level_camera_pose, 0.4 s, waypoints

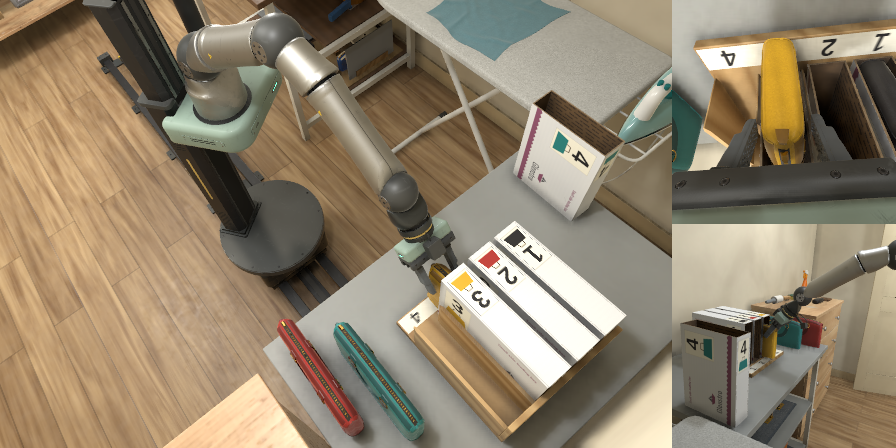R 87 1008 431, 36 81 -47, 80 -1 60, 57. Base. Camera 1142, -12 86 49, 99 13 0
R522752358536581453580499560057 B500500500

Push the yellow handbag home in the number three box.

R514754368
